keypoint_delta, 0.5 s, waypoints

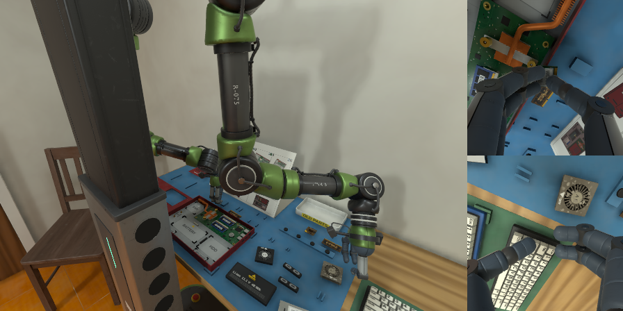R 333 546 433, 0 100 0, 20 0 98, 19, tips 0 -19 130, 12 17 131, -12 17 130. L -69 576 805, 0 100 2, 32 -2 95, 3, tips 0 10 144, 12 -9 144, -12 -12 147. Base. Camera 652, 0 41 91, 100 0 0

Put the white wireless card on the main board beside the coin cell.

R500500500499500495501500504t500500500i500500500m500500501 L577506389504501487495500502t500496498i500500500m500505498 B500501500
